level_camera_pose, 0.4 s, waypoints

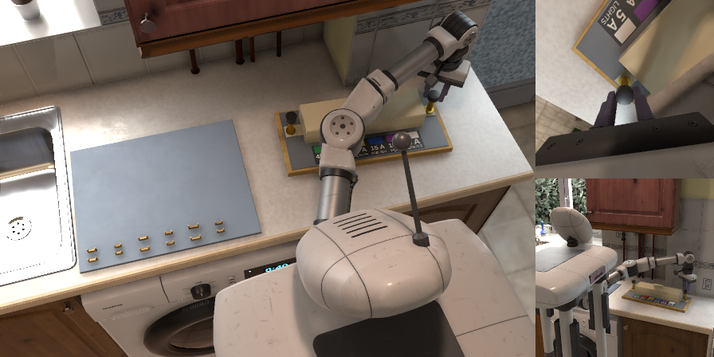R 411 1156 933, 0 100 0, -93 0 37, 28. Base. Camera 1252, -1 86 51, 100 1 0
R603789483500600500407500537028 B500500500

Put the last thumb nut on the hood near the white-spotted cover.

R603789483501600500400501508038
